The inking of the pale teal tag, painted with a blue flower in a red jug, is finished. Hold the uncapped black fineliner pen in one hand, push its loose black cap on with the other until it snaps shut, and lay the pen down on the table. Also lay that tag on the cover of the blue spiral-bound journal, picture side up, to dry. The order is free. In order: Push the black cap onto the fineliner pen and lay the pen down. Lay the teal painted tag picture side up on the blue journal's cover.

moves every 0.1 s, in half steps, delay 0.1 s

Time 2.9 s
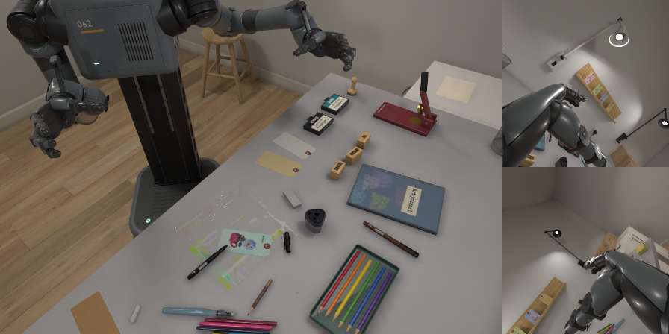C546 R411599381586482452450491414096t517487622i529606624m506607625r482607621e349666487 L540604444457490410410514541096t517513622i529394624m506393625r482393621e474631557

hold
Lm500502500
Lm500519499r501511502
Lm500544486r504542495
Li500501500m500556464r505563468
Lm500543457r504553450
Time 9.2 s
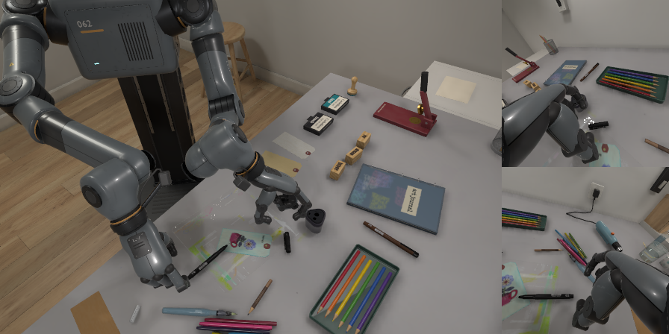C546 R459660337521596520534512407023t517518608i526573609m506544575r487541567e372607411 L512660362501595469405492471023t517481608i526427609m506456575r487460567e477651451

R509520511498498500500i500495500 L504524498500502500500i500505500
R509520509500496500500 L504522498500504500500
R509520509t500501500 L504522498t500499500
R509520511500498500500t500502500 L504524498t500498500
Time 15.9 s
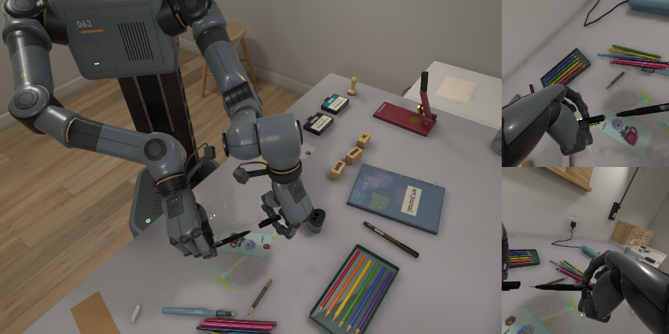C546 R475653342539590480503477403000t517534607i525555608m506545563r486542557e372616414 L507656358467590529433456560000t517465608i525446609m506455563r486457557e489636441

hold
hold
hold
Le516496505
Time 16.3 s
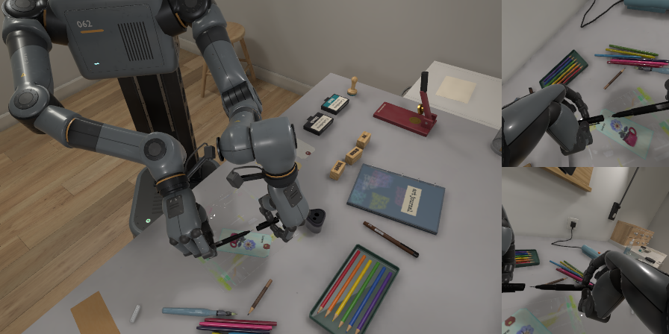C546 R475653342539590480503477403000t517534607i525555608m506545563r486542557e373616414 L507656358467590529433456560000t517465608i525446609m506455563r486457557e489636440

L498498500500500498500e541488515
Le557478521
L500500500t502494497i500505497e559472521
Lt502493497e557466521
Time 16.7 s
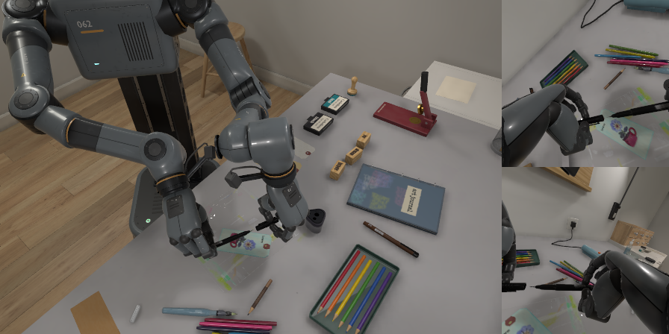C546 R476653342540590480503477403000t517534607i525555608m506545563r486542557e373616414 L507656358468590529432457560000t517465608i525447609m506455563r486457557e499632444

L498500500t502492496i499506496e555460518
Lt502491495i499507495e553454518
Rt503504499r500501500 Lt502490495i499508495e549448516
Lt503489495i499509494e543444514
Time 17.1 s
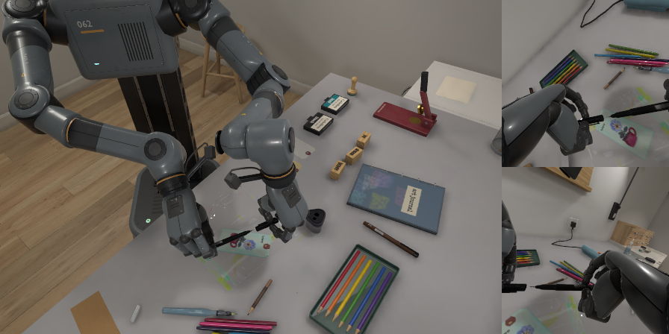C546 R475653342540590480503477403000t517534607i525555608m506545563r486542557e372616414 L506656358468590529432457560000t516465607i525447609m506455563r486457557e511622447

L500500502500502502500e537444511
L496500500e526456506
L494498498500504500500t503491496i499508495
L490496495500504498500t503493497i499507496
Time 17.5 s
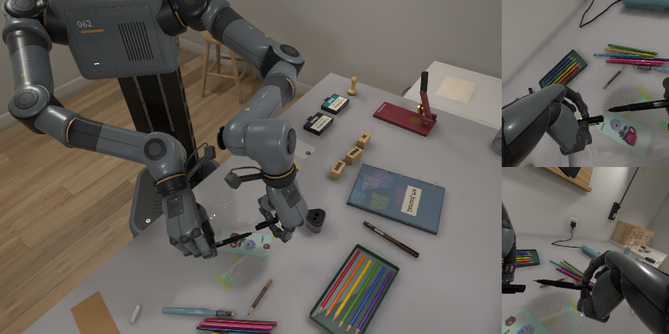C546 R476653342539590480503477403000t518534608i525555608m506545563r486543557e373616414 L506656358468590529433457560000t516464607i525447609m506455563r486457557e516613448

L487498493t503496498i500504497
L485498491
L483498491
L481498490i500504498
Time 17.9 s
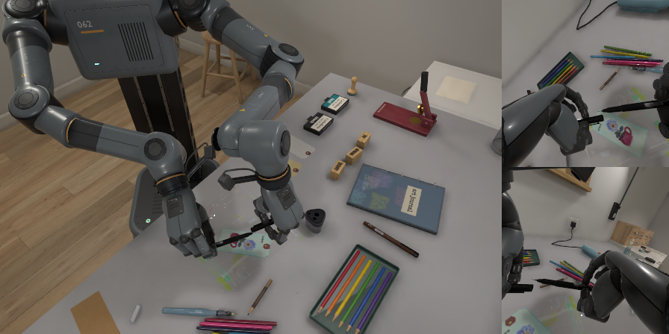C546 R475653342539590480503477403000t518534608i525555608m506545563r486543557e372616414 L503655356469590530434457561000t517465607i525446608m506455563r486457557e514613446

Rt500505498 L481498490
L479498490
L477498490
L481498490
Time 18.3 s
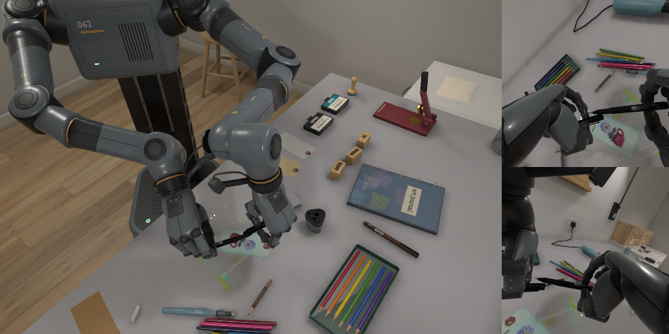C546 R475653342540590480503477403000t518534608i525555608m506545563r486543557e372616414 L498655354469590530434457561000t517465607i525447608m506455563r486457557e512614444

L485498493
L490500495
hold
hold
